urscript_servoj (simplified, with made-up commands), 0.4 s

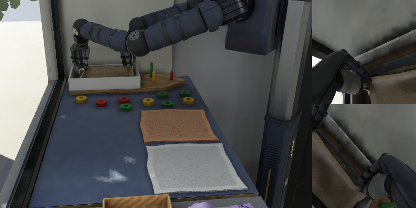R joints 76 -17 -94 55 43 -92 107, 580 135 1035, 1 1 -100, 85 -53 0, 1, tips 9 36 125, 20 50 125, 5 55 127, -13 47 121, -27 49 110. L joints 61 27 -42 49 68 -63 -31, 720 253 1034, -2 -1 -100, -80 60 1, 0, tips 19 -38 125, 19 -54 126, 4 -51 125, -13 -47 121, -28 -49 109. Torso joints 850. Base. Camera -410 1416 1544, 50 -77 -40, -84 -54 1
right: servoj([1.3246, -0.2902, -1.6357, 0.9587, 0.7439, -1.6094, 1.8645])
right: rq_move(251)
right: set_thumb([0.009, 0.036, 0.125])
right: set_index([0.020, 0.050, 0.125])
right: set_middle([0.005, 0.055, 0.127])
right: set_ring([-0.013, 0.047, 0.121])
right: set_little([-0.027, 0.049, 0.110])
left: servoj([1.0596, 0.4686, -0.7398, 0.8491, 1.1858, -1.1011, -0.5435])
left: rq_move(255)
left: set_thumb([0.019, -0.038, 0.125])
left: set_index([0.019, -0.054, 0.126])
left: set_middle([0.004, -0.051, 0.125])
left: set_ring([-0.013, -0.047, 0.121])
left: set_little([-0.028, -0.049, 0.109])
set_torso([0.850])
set_base([0.000, 0.000, 0.0000])

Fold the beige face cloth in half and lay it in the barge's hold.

right: servoj([1.2871, -0.2663, -1.6529, 0.9295, 0.7178, -1.5567, 1.8551])
right: rq_move(255)
right: set_thumb([0.019, 0.069, 0.110])
right: set_index([0.019, 0.033, 0.117])
right: set_middle([0.005, 0.042, 0.121])
left: servoj([1.0751, 0.3915, -0.7431, 0.7159, 1.1781, -1.0416, -0.6046])
left: set_thumb([0.019, -0.069, 0.110])
left: set_index([0.019, -0.035, 0.118])
left: set_middle([0.005, -0.044, 0.122])
left: set_little([-0.027, -0.049, 0.109])
set_base([0.000, 0.000, 0.0001])
